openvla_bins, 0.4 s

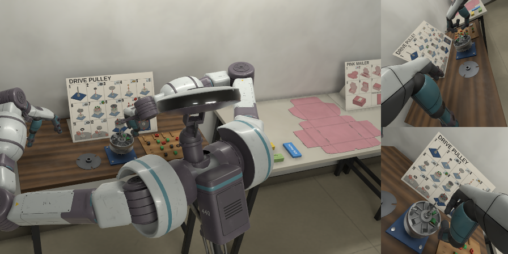R -264 17 1943, -8 72 68, -43 -65 63, 8, tips 25 38 133, 26 79 135, 9 54 93. L -614 39 1809, -13 80 58, -61 40 -69, 119, tips 22 14 152, 30 -129 154, 5 -130 155. Camera 1326, 13 -80 -59

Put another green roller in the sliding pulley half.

160 134 150 133 56 78 18 128 128 128 128 128 128 128 128 128 128 128 128 128 128 128 254 128 128 128 128 128 128 128 128 128
